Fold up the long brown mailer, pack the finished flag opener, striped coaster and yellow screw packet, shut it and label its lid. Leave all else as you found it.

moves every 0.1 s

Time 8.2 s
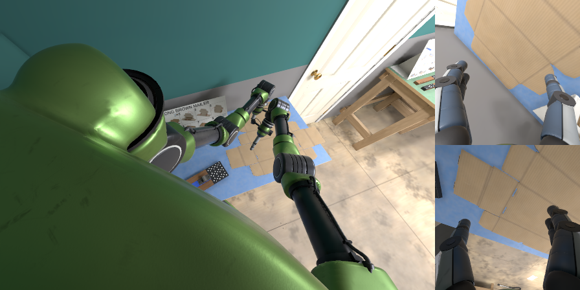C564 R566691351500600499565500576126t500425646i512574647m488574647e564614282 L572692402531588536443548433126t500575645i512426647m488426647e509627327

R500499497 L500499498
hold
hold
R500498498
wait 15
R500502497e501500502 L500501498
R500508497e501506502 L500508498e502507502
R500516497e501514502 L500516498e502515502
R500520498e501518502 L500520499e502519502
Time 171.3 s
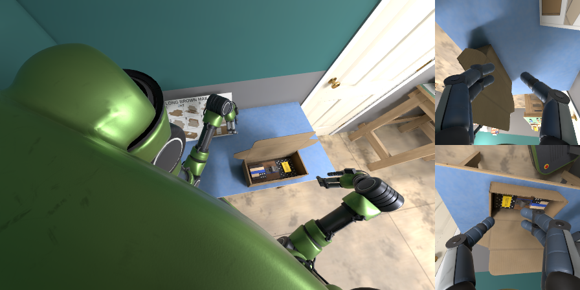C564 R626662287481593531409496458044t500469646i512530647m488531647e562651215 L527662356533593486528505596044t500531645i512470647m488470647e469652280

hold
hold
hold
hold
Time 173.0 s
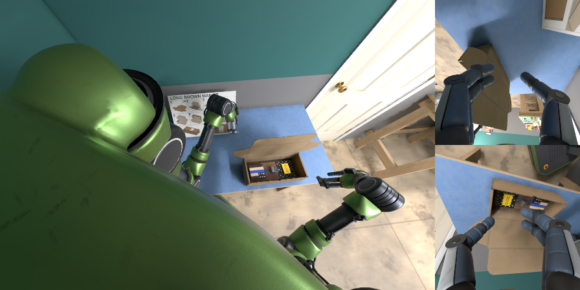C564 R627662287481593530410496457044t500469646i512530647m488531647e561651215 L528662356533593486527504596044t500531645i512470647m488470647e469652282

B505453549
B506447555
B507442560
B507438566
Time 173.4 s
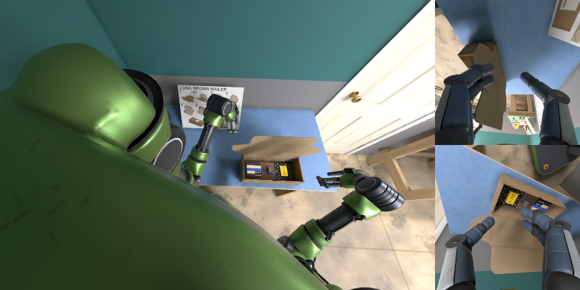C564 R627662288481593530410496457044t500469646i512530647m488531647e560651216 L528662357534593486527504596044t500531645i512470647m488470647e468652284

B508435570
B509433572
B509431573
B509430573
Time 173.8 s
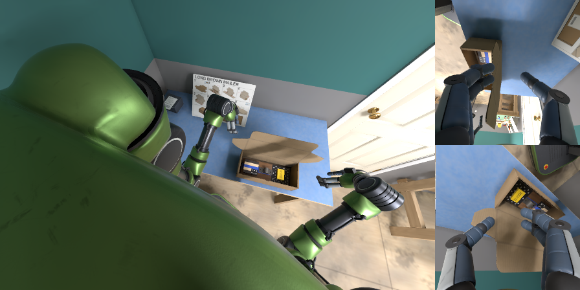C564 R626662288481593530410496457044t500469646i512530647m488531647e559651216 L528662357533593487527504596044t500531645i512470647m488470647e468652284

B508431572
B508433570
B508436568
B508440564
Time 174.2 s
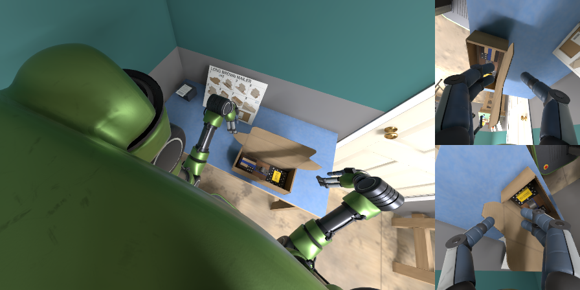C564 R626662288481593531410496457044t500469646i512530647m488531647e559651217 L528662357533593487527504596044t500531645i512470647m488470647e468652284

B506445558
B505451552
B504457546
B504464538
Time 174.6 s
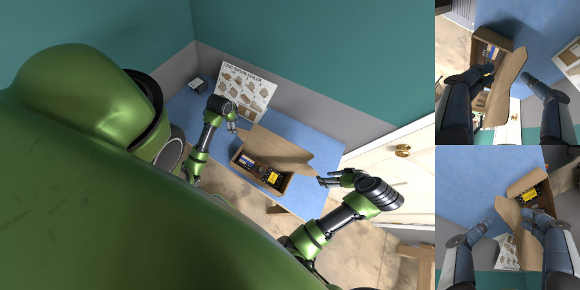C564 R626663288481593531410495457044t500469646i512530647m488531647e559651216 L527662357533593487527504596044t500531645i512470647m488470647e467652283

B503472530
B502480521
B501488513
hold
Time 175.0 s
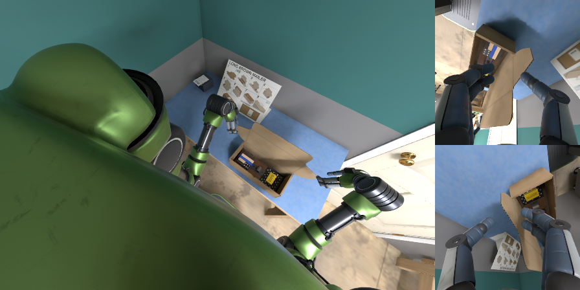C564 R626663288481593531410495457044t500469646i512530647m488531647e561651216 L527662357533593487527504596044t500531645i512470647m488470647e468652282

hold
hold
hold
hold
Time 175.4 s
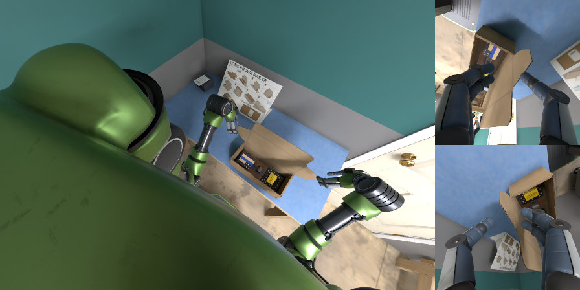C564 R626662287481593530410496457044t500469646i512530647m488531647e562651215 L528662356533593487527504596044t500531645i512470647m488470647e469652280

hold
R496507505 L508506510
R492515512500499500500 L515514521
R489523516 L521523527500499500500
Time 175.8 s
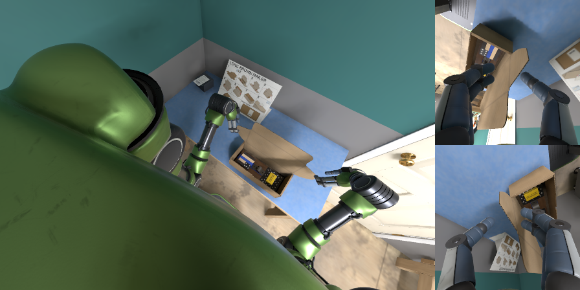C564 R625665290481593530410495457044t500469646i512530647m488531647e561652216 L530665360533593486527504596044t500531645i512470647m488470647e470652283

R489527516 L522529524
R490531514 L520533514
R491533512 L517534504
R492529509 L512529497
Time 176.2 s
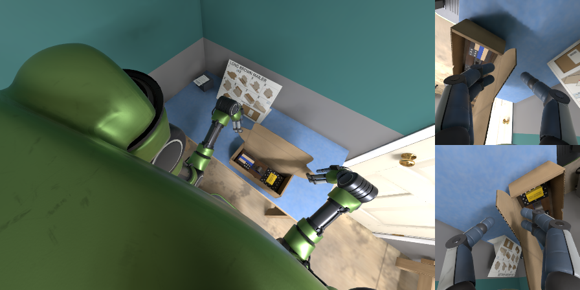C564 R622675294481593530410495456044t500469646i512530647m488531647e559652213 L537675365533593486527505596044t500531645i512470647m488470647e472652286

R494522505 L508522495
R496513503501500499500 L504513496
hold
hold
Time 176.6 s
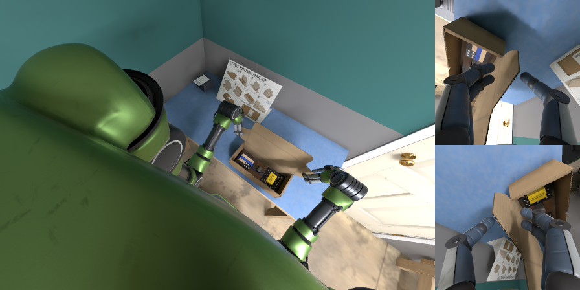C564 R621680296481593531410496456044t500469646i512530647m488531647e557652213 L539680364533593487527504596044t500531645i512470647m488470647e471652285

Rt500504500i500495500m500495500 Lt500496500i500504500m500504500
Rt500505500i500494500 Lt500495500i500505500m500505500
Rt500505500i500494500m500494500 Li500505500m500505500
Rt500505500i500494500m500494500 Lt500495500i500505500m500505500
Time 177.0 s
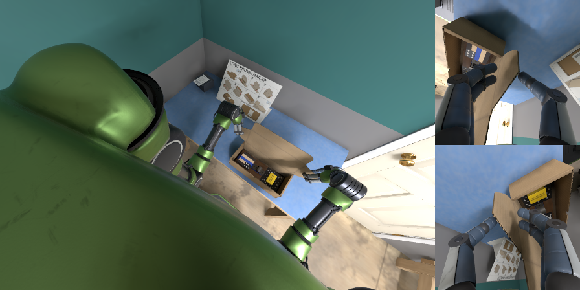C564 R621680296481593531410496456034t500474646i512524647m488525647e557652212 L539680364533593487527504596035t500526645i512475646m488475647e471652284

Rt500505500i500494500m500494500 Lt500496500i500505500m500505500
Rt500505500i500494500m500494500 Lt500496500i500505500m500505500
Rt500505500i500494500m500494500 Lt500496500i500505500m500505500
Rt500505500i500494500m500494500 Lt500496500i500505500m500505500
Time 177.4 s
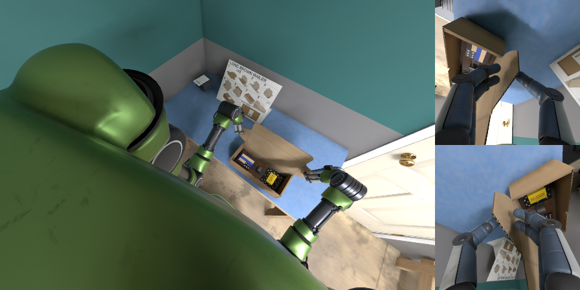C564 R621680296481593531410496456021t500480646i512517647m488518647e557652212 L539680364533593487527504596024t500521645i512481646m488480647e471652284

Rt500505500i500494500m500494500 Lt500496500i500505500m500505500
Rt500505500i500494500m500494500 Lt500496500i500505500m500505500
Rt500505500i500494500m500494500 Lt500496500i500505500m500505500
Rt500505500i500494500m500499500 Lt500496500i500505500m500505500
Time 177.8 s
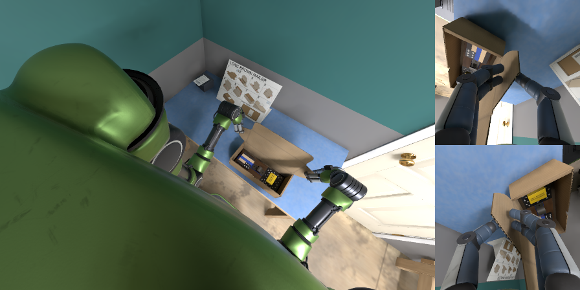C564 R621680296481593531410496456008t500486646i512510647m488512647e557652212 L539680364533593487527504596013t500516645i512487647m488486647e471652284

Rt500505500i500494499 Lt500496500i500505500m500505500
Rt500501499i500497499m500498499 Lt500496500i500505500m500505500
Rt500507497i500495498m500490497 Lt500496500i500505500m500501500
Rt500514493i500490495m500484494 Lt500501500i500505500
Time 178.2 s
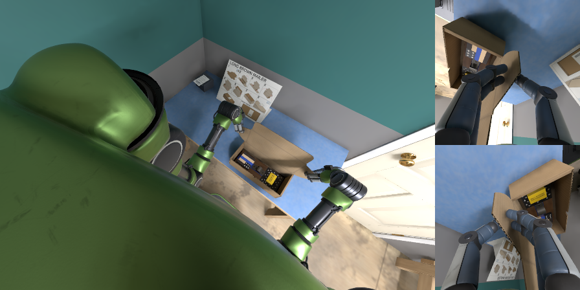C564 R621680296481593531410496456002t500489645i512505646m488512647e557652212 L539680364533593487527504596006t500513646i512492647m488488647e471652284

Rt500519490i500486493m500481492 Lt500497499i500502499m500505498
Lt500489495i500507496m500512495
Rt500517491m500482491 Lt500481491i500512494m500516493
Lt500481490i500512494m500518492
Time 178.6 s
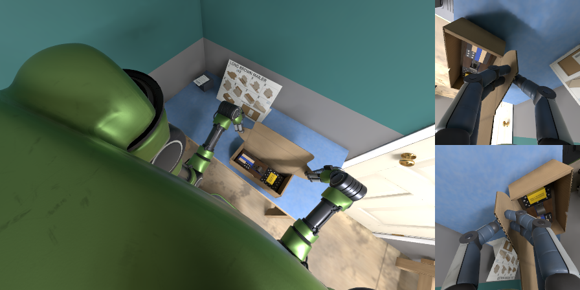C564 R621680296481593530410496456000t500491644i512503645m488510646e557652212 L539680364533593487527504596000t500510644i512497644m488490647e471652284

Rm500482492 Lt500483491m500518492
Ri500488494m500483492 Lm500518492
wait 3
R500498499
R500497499
hold
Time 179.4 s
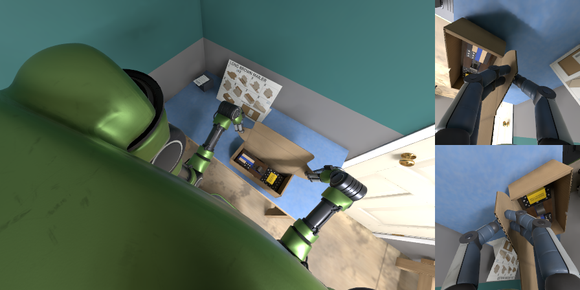C564 R621680296481593530410496456000t500491644i512503645m488510646e557652212 L539680364533593487527504596000t500509644i512497644m488491646e471652284

L499499500
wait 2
R495498494500501501500 L496499494500498500500
R490499490500503501500 L493499489499496500500
R484499485499507502500 L489500481498493501500
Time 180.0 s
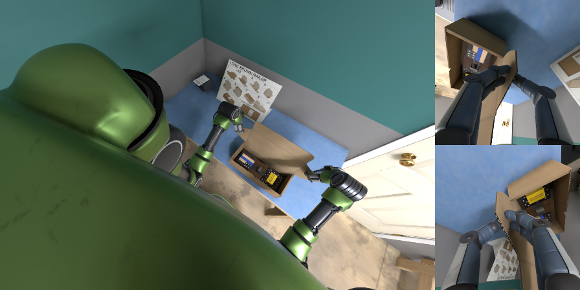C564 R620680295481593531410495457000t500491644i512503645m488510646e556652211 L538680363534593487526505597000t500509644i512497644m488491646e470652283

R479500483498510503500 L488500477497490501500t500484492i500511494
R479500485497514504500 L490501477495486502500
R481500489497516505500 L493501480494484502500
R484500495498517506500 L497501484494483501500
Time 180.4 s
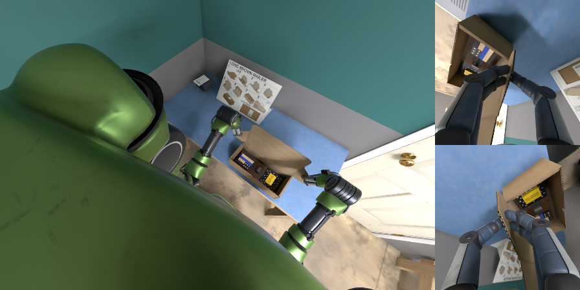C564 R615680290482593531405491469000t500491644i512503645m488509646e552652208 L535680357533593487513509599000t500509644i512496645m488493646e467652278

R487500498498518505500 L500500487494482501500i500513493m500513493
R488500500499518505500 L502500489495482500500
R489499501499519505500t500516492i500487493m500486493 L503500489495481500500
R489499502500518505500 L503500489496482499500
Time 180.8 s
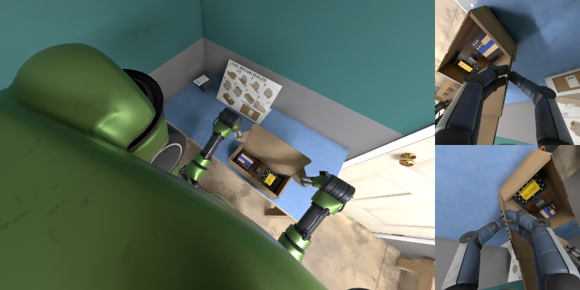C564 R611680289483593532402486489000t500491644i512504645m488507646e551652206 L534680354535593489493514599000t500509644i512496645m488494645e466652277

R489499502500518504500 L504500490496481499500
R489499502501518504500 L504500490496482499500i500515492m500511494
R489499503501519504500i500485492 L505500491496481498500
R489499503501519504500 L505500490496482498500
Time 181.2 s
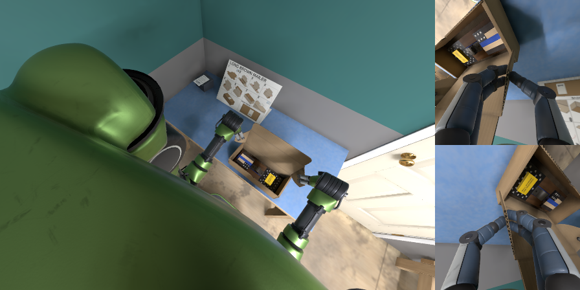C564 R609680290486592536402482509000t500491644i512504645m488506645e551652206 L536680351538592493473518595000t500509644i512495645m488494645e466652276

R489499503501519504500 L505501490496482498500
R489500503501518504500m500489494 L505501490496482499500
R489500504501518504500 L505501491497481498500
R489500505501518503500 L506501491497481498500
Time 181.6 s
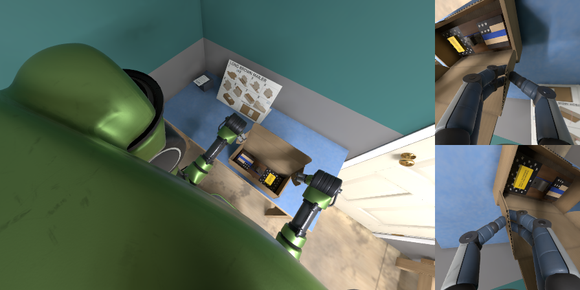C564 R606680291490591539407478529000t500491644i512505645m488506645e551652205 L537680349540591498455522586000t500509643i512495645m488494645e465652276

R489500505502519503500 L507501491497482497500t500485493i500517491m500511495
R489500505503519503500i500483491m500489495 L506501491497482497500
R489502503504517503500 L505503490497483496500
R487506498507513500500 L501508487501487493500
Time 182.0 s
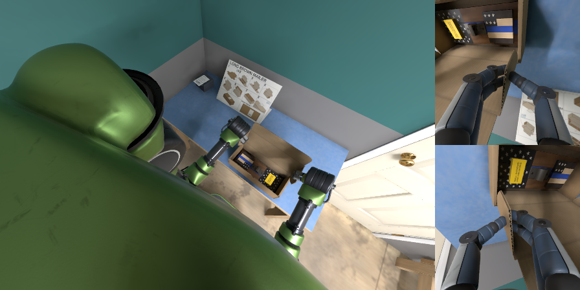C564 R603680292496590543415474547000t500491644i512505646m488506645e551652205 L539680346543590504439526575000t500509643i512495645m488494646e465652276

R486512493511509496500 L496513485506491490500
R485516488513505492500 L491517483511495488500
R484519485515502490500t500515493i500482490m500490495 L488519482513498488500
R485520485515500489500 L488521483514500488500
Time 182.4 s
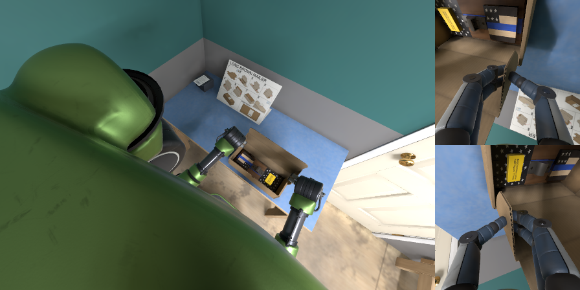C564 R600683290506584554418474550000t500492643i512505646m488506645e546651194 L537684342552584515436527572000t500509643i512495645m488494646e454651268

R487522487515499489500 L490522485514501488500
R489524489515499489500 L491523487514501488500t500486494i500518490
R490526490515499489500i500481489 L492524489514500488500
R490527491515499488500 L493526490514500488500
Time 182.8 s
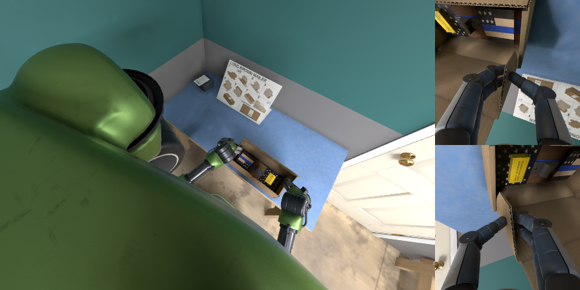C564 R597689286516573567415477546000t500492643i512506646m488507645e540646178 L534689339562573528439523576000t500509643i512495645m488494646e441646260

R491527492514499488500 L494526490515500487500
R492528493514499489500 L495526491514501488500i500519489m500511495
R493527495513499490500t500513494i500480488 L496524492513501489500
R495524496511499492500 L498521494511501491500
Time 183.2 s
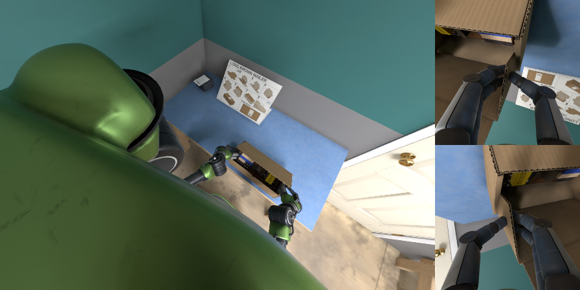C564 R594696284525559577412481543000t500492643i512506646m488507645e541642168 L532697336571559539442519579000t500509643i512495645m488494646e431641257

R496519498508499494500t500510496i500484491m500492496 L499516496508501493500t500490496i500515492m500508497
R498513500505499496500t500503499i500494498m500497499 L500510497505501496500t500496499i500505498m500503499
Rt500499500i500501500m500501500 Lt500501500i500499500m500499500
Rt500498500i500502500m500502500 Lt500502500i500498500m500498500
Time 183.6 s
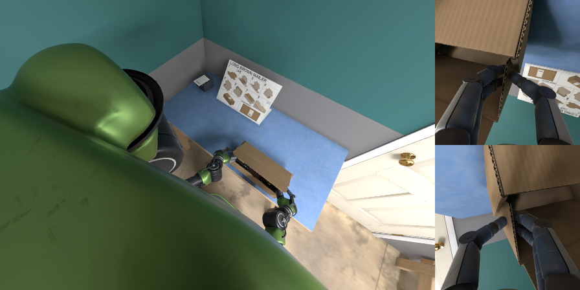C564 R593699283528551581410483541000t500491643i512507647m488508646e542641165 L531700335575551542443516581000t500510644i512494646m488493646e429640258

Rt500497500i500503499m500503500 Lt500503500i500497500m500497500
R500502501t500496500i500504500m500504500 Lt500504500i500496500m500495500
Rt500488501i500512500m500511500 Lt500511500i500488500m500488500
Rt500486502m500510501 Lt500513501m500489501
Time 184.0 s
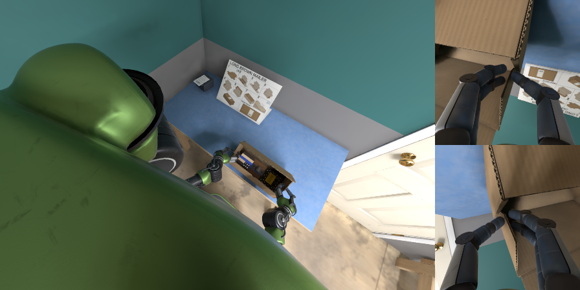C564 R593700283527551582410483541011t500485643i512512646m488513645e541641165 L531701334575551542443516581011t500516644i512488646m488488646e428640257

Rm500508501 Lt500512501i500491501
Rt500498501 Lt500502501
Lt500497500m500498500
Rt500503500 Lt500496500
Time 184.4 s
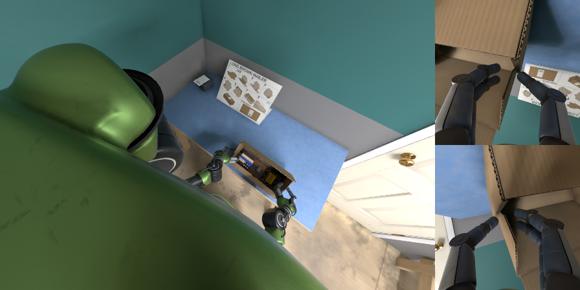C564 R593700283527551582410483541027t500476645i512520646m488520646e542641165 L531701334575551542443516581027t500524645i512480647m488480647e428640257

Ri500501500
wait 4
R500501501
hold
hold
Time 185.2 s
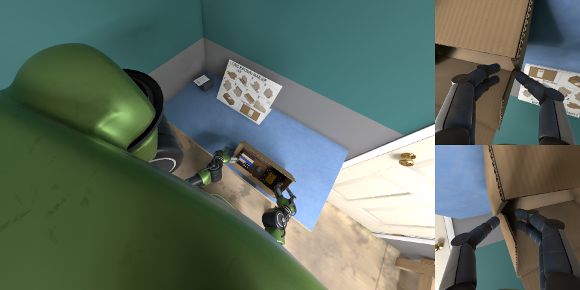C564 R593701283527551581410483541025t500478645i512521646m488520646e542641165 L531701334575551542443516581026t500522645i512480647m488479646e428640257

hold
R494496491498502502500 L493496497498501501500
R489490482496503504500 L485490493496502503500
R485481472493502506500 L476481489493502506500
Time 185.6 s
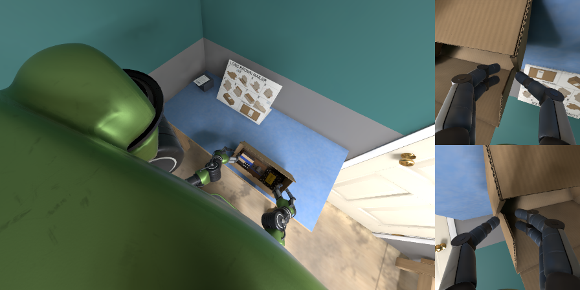C564 R591699280528554580411482543025t500478645i512521646m488520646e542640163 L528699333574554540444517581026t500522645i512480647m488479646e427639255

R488475468490500508500t500495500i500505500m500506500 L472474486491501507500t500502500i500497500m500498500
R496473475488494509500t500493500i500507500m500508500 L478473485491496500500
R506474484487487509500 L487477485492490493500
R513474494487481509500 L495481486493485486500
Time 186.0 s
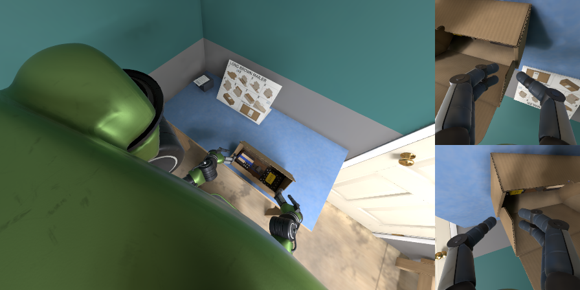C564 R590692272516566573411479539038t500472645i512527646m488527646e536636159 L522691329573557538440525576030t500524645i512477647m488478647e422634251

R520473499487478509500t500495500i500506500m500505500 L500482487493482483500t500503500i500497500m500497500
R529469505487476510500t500492500i500508500m500508500 L507477484493480481500
R537465510486474511500 L513472480492479479500i500498500
R541463514485472513500m500504500 L519468476491479478500t500503500i500497500m500497500
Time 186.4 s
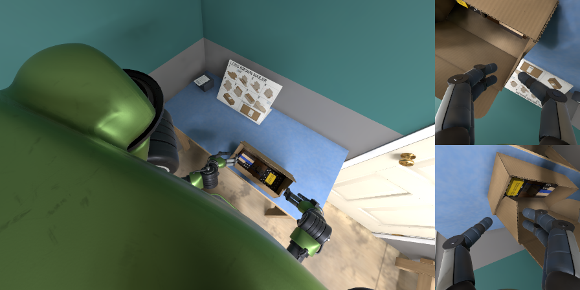C564 R599682273491577564406472520053t500465645i512534646m488534646e524643178 L524683323574545550433544559035t500527645i512475647m488475647e414633265

R543465523484470516500t500491500i500509500m500509500 L527464472489478477500
R542468532482469520500t500496500i500503500m500503500 L533460468488478476500t500501500i500499500
R533478547482468524500t500492500i500508500m500508500 L541456464485478475500t500502500i500497500m500497500
R517491562482467527500m500505500 L547453462481478473500t500501500i500499500m500499500
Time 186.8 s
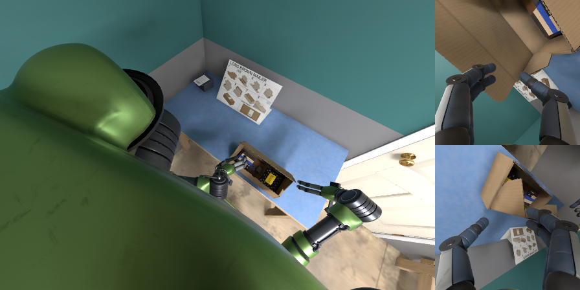C564 R609674283456580541412453496067t500457645i512541646m488541647e551652207 L534671313571534562436569535040t500529645i512472647m488472647e419638287

R495507571485469528500t500492500i500509500m500509500 L551451462476478472500t500502500i500498500m500497500
R477520574487472528500t500486500i500514500m500514500 L553452464471478471500m500498500
R463530570490475527500 L549457472466479473500
R454537565493477526500 L541466482462481475500
